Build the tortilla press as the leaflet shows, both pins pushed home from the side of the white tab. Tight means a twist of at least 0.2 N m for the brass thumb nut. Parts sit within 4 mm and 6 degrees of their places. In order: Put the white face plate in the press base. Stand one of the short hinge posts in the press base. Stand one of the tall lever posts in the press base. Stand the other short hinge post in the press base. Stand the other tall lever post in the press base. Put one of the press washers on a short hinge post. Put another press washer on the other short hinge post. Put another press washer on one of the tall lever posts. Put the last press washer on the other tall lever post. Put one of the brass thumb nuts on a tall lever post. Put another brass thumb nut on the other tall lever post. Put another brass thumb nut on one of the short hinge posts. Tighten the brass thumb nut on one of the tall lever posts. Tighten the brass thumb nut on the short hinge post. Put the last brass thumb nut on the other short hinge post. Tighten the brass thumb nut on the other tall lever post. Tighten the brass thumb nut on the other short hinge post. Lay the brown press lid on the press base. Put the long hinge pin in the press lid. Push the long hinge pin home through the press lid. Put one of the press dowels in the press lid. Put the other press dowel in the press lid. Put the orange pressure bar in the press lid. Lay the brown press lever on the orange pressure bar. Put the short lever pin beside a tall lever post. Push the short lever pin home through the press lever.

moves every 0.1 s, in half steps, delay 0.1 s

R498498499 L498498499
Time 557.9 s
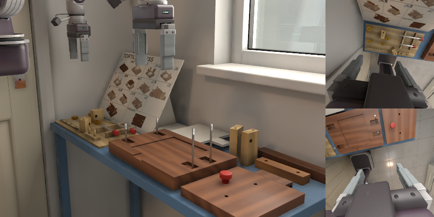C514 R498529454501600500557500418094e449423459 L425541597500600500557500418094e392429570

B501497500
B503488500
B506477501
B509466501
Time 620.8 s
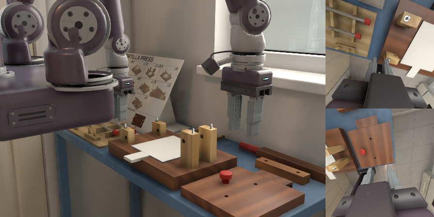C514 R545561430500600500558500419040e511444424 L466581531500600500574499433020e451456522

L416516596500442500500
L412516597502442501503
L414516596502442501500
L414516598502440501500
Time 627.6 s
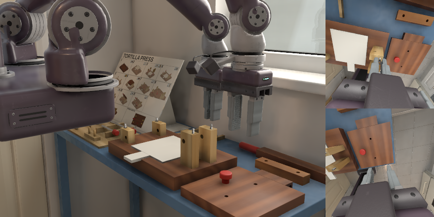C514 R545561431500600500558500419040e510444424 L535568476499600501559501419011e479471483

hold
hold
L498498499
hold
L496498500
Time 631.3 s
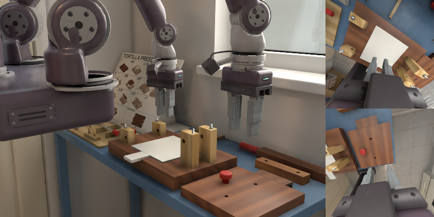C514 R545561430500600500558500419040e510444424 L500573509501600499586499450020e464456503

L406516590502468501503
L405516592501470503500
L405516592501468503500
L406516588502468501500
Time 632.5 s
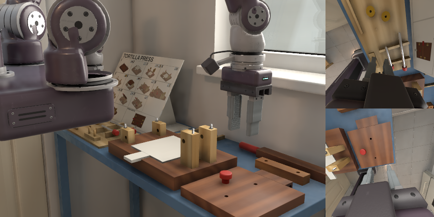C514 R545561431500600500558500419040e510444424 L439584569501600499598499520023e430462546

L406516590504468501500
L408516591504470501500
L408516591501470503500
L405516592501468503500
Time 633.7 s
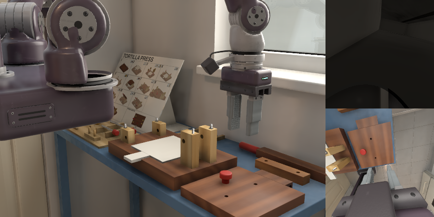C514 R545561431500600500558500419040e511444424 L402596605501600500580499559026e405482564

hold
hold
L501498498
hold
L501496496
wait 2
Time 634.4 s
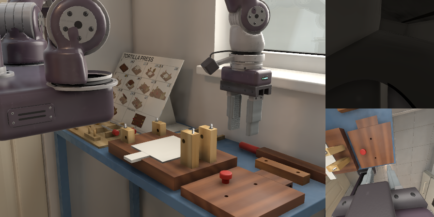C514 R545561431500600500558500419040e511444424 L403596604500600500581499559026e405482564

hold
L499512497
L499524497
L499528497
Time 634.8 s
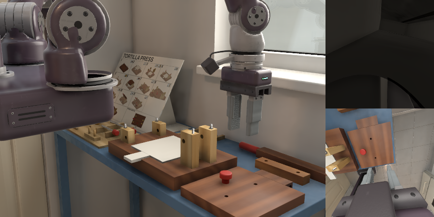C514 R545561431500600500558500419040e511444424 L403599604501600500580499559026e405484565

L499526497
L499514497
hold
hold
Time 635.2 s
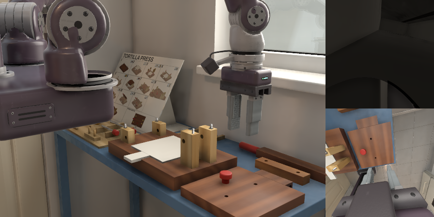C514 R545561431500600500558500419040e511444424 L403602604501600500580499559026e405487565

hold
L501498498499500502474
hold
L499498497
hold
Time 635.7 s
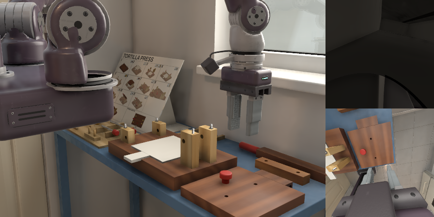C514 R545561431500600500558500419040e511444424 L403602604500600500580500559011e406488565

hold
hold
L501484498
L505472493500502500500
L521470472500508500500
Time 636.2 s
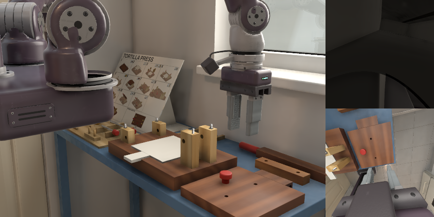C514 R545561431500600500558500419040e511444424 L403599604500600500581500559011e406485565

L541472449500516500500
L559474428501524498500
L574476413499528497500
L579476406498530499500
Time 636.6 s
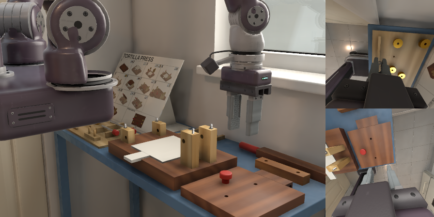C514 R545561431500600500558500419040e511444424 L416594590500600501589500545011e414475559

L579474404498530499500
L579474404498530499500
L579476404498532499500
L580476402499532497500
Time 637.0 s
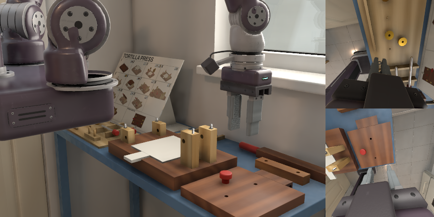C514 R545561431500600500558500419040e510444424 L434589569499600501597501523011e428465549

L579476404499530497500
L579476404498530499500
L579476406496530499500
L580478402496532499500
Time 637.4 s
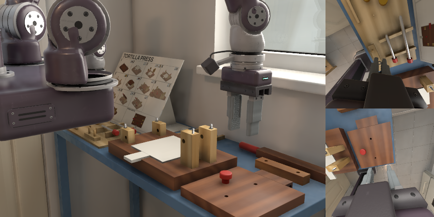C514 R545561431500600500558500419040e510444424 L451584548499600501600501500011e442459534

L579478404498532499500
L579476404498530499500
L579476404497530497500
L579476404497532497500
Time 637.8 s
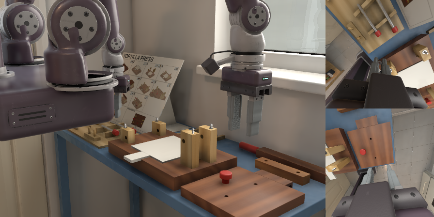C514 R545561431500600500558500419040e510444424 L469579528500600502597501476011e453455517

L582476403498532499500
L582476403498530499500
L581476405496530499500
L581476405496532499500
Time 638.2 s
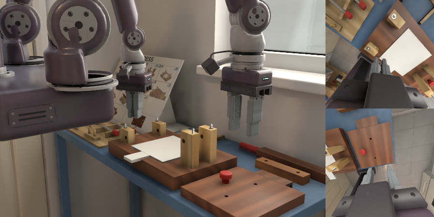C514 R545561430500600500558500419040e510444424 L487574507500600502589501454011e459453501

L581476405496532499500
L581476405496530499500
L581476405498530499500
L581476405498530499500
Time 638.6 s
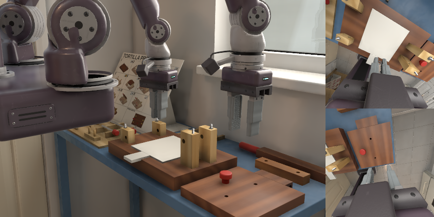C514 R545561430500600500558500419040e510444424 L505569486500600501575501434011e465455489

L578476408498530499500
L570482417498528499500
L555490433497522497500
L533504459497514497500
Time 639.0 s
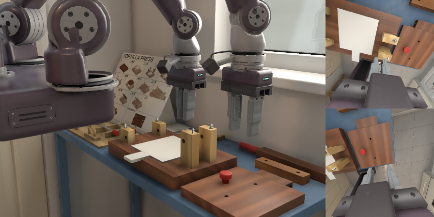C514 R545561430500600500558500419040e510444424 L520565469500600501561501420011e470461479

L516516480
L504514495
hold
hold
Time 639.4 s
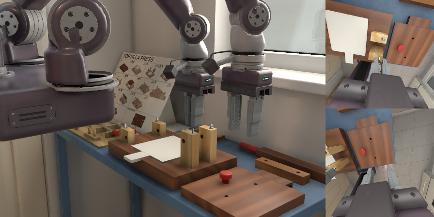C514 R545561431500600500558500419040e510444424 L522568466500600500559500419011e472464478

L498498499
hold
hold
L497498501
L497498503
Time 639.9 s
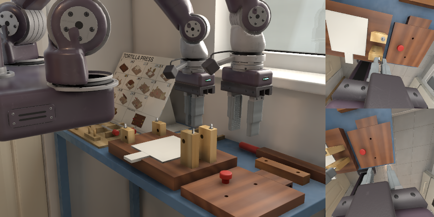C514 R545561430500600500558500419040e510444424 L522568466500600500559500419011e472464478

hold
hold
hold
L497508501
L497516503
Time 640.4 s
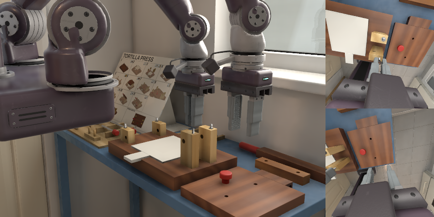C514 R545561430500600500558500419040e510444424 L522568466501600500559500419011e472464478

L497516501500500500500
L497514501
L497512501
L496510500
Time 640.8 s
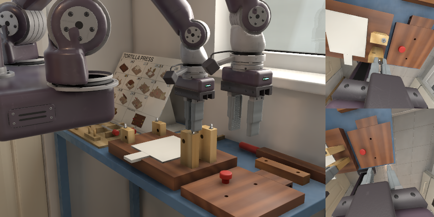C514 R545561430500600500558500419040e510444424 L522572467500600500559500419011e474467478

L496506500
hold
hold
L498498499500500500510
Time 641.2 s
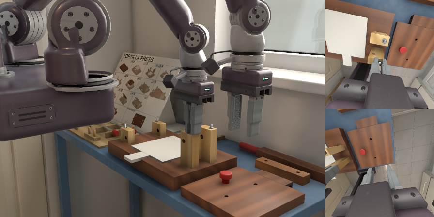C514 R545561430500600500558500419040e510444424 L522573467500600500559500419011e474467478

L498498499500500500509
hold
L497500501
L497496501
L497484501
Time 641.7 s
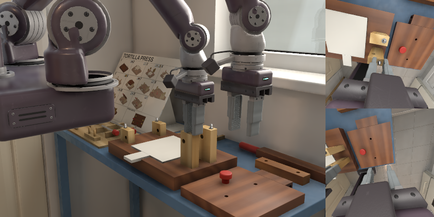C514 R545561430500600500558500419040e510444424 L522573466500600500559500419020e474467478

L496472505
L486472520500494500500
L474480541500486500503
L457494569500478500500
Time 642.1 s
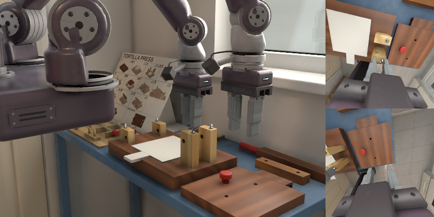C514 R545561430500600500558500419040e510444424 L519568471500600500563500422022e471462481

L444506592499472502500
L436512606499468502500
L435514610502466501503
L432514611502464501500
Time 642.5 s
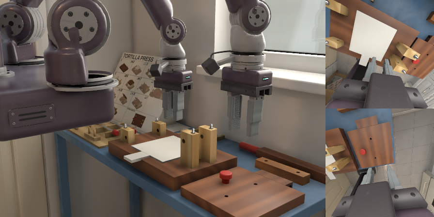C514 R545561431500600500558500419040e510444424 L507571493500600499579499439026e466457493

L433514609502464501500
L433516609502466501500
L433516609502466501503
L432514611502464501500
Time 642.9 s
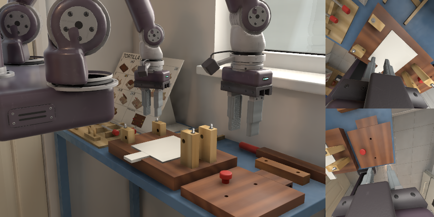C514 R545561430500600500558500419040e510444424 L492574517500600499593499462029e461456508

L432514611502464501500
L435516610502466501500
L434516612504466501504
L434514612504464501500
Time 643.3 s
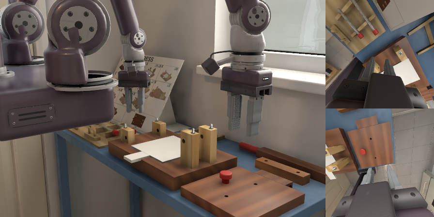C514 R545561431500600500558500419040e510444424 L478578542501600499599499488033e454457525

L432516611501464503500
L431516613501464503500
L434516612504466501503
L434514612504466501500
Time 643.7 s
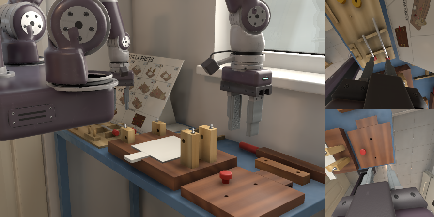C514 R545561431500600500558500419040e510444424 L463581566500600499599500515036e444462541

L432514611504464501500
L434514612504464501500
L435516610504466501504
L434516612502464501500
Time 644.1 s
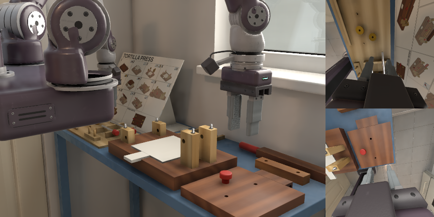C514 R545561431500600500558500419040e510444424 L449585590500600499591500540040e434470554

L433514614502464501500
L434514612503466503500
L435516608503466503503
L443518594504470501500
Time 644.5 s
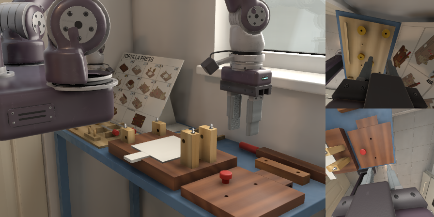C514 R545561431500600500558500419040e510444424 L435588614500600499578501563043e425484565

L454522575504476501500
L475526544502486501500
L489528517502494501500
L499516504
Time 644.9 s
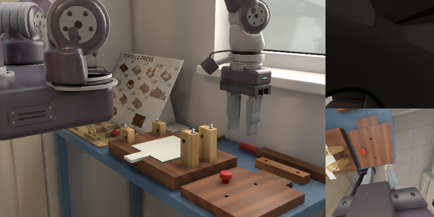C514 R545561431500600500558500419040e510444424 L428594625500600499569501572043e421497570

L500504500
hold
hold
hold
hold
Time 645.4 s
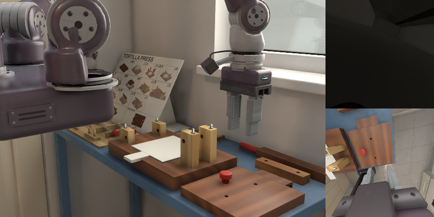C514 R545561431500600500558500419040e510444424 L428595625499600500569501572043e421497570

L501496498
L501496496
hold
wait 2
L500514496501500498500
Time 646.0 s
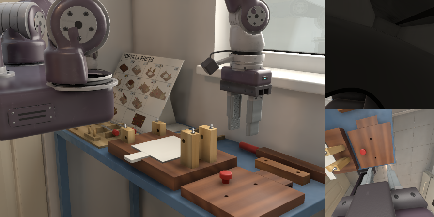C514 R545561431500600500558500419040e510444424 L428595625499600500569501572043e421497570

L500530496
L500534496503500499500
L500532496
L499518497
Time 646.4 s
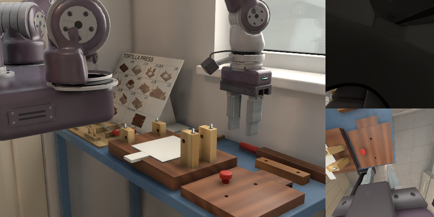C514 R545561431500600500558500419040e510444424 L428601625500600501569499572043e421502570

hold
hold
L499496497500500500460
L501498498500500500460
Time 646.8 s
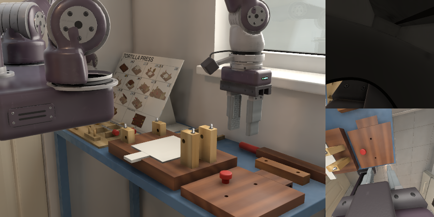C514 R545561431500600500558500419040e510444424 L428603625500600501569499572043e421503570

L501498498500500500468
hold
hold
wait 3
L500484496
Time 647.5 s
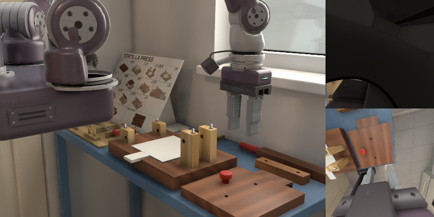C514 R545561431500600500558500419040e510444424 L428603625500600501569499572024e421503570

L504470491
L520468471500498500500
L535470447500496500500
L553470422498496499500
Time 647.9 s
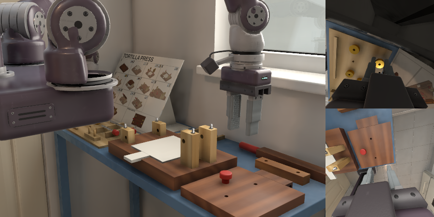C514 R545561431500600500558500419040e510444424 L433597619500600501568499573024e424493568

L565470407498496499500
L569472398498494499500
L572472395498494499500
L571472397498496499500
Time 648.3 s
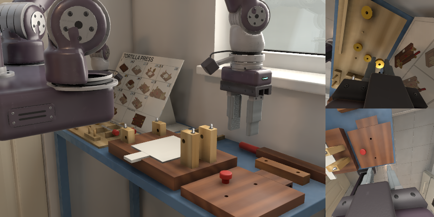C514 R545561431500600500558500419040e510444424 L448591598500600501565499576024e434478558

L571470397498496499500
L571472397498494499500
L572472395498494499500
L571472397496494499500
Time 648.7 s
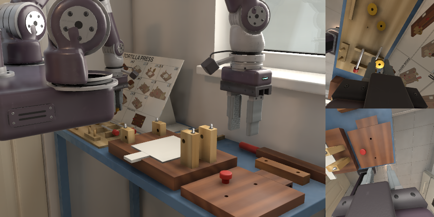C514 R545561431500600500558500419040e510444424 L464586575500600502562499578024e445468545

L571472399496494499500
L569472398498496499500
L571472399498496499500
L571472397498494499500
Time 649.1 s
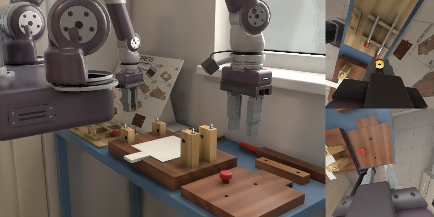C514 R545561431500600500558500419040e510444424 L480580553500600501559499581024e454462530

L571474397498494499500
L571474397497494497500
L572472401497494497500
L573472399498496499500
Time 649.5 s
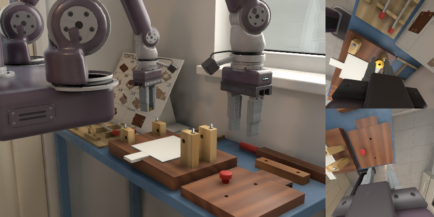C514 R545561431500600500558500419040e510444424 L496574531500600501555499583024e461458515

L571472399498496499500
L571472397498494499500
L573472397496494499500
L573472397496494499500
